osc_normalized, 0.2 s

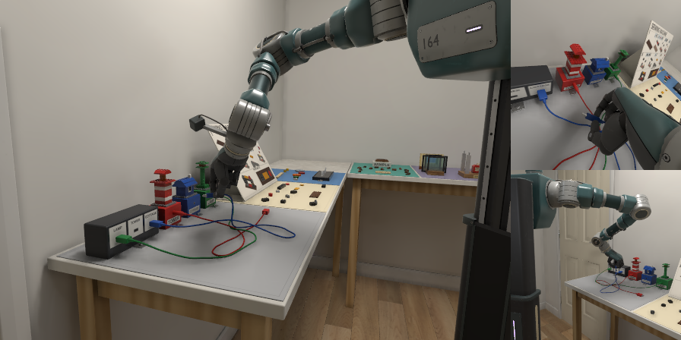R 410 -335 93, 18 1 -98, 5 -100 0, 1, tips 17 35 106, 19 56 108, 7 45 63, -10 43 56, -22 42 51. Base. Camera 524 428 281, -27 -95 -15, -96 27 1

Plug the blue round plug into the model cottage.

[-0.184, -0.215, -0.020, 0.003, -0.008, -0.318, 1.00, 0.000, 0.000, 0.000, 0.002, -0.007, -0.004, 0.000, 0.000, 0.000, 0.000, 0.000, 0.000, 0.000, 0.000, 0.000, 0.000, 0.000, 0.000]
